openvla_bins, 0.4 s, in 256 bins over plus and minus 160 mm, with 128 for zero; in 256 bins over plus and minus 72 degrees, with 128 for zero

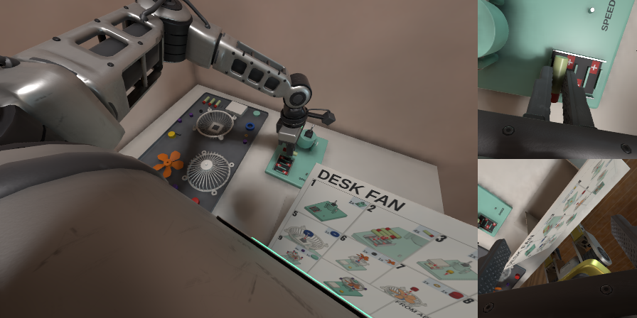R 381 7 63, 0 54 84, 38 78 -50, 110. L 174 -30 531, 20 62 76, -48 74 -47, 13. Base. Head 32 57. Camera 512, 0 -54 -84

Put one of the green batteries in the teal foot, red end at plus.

128 128 128 128 128 128 255 128 129 129 128 128 128 1 128 128 128 128 128
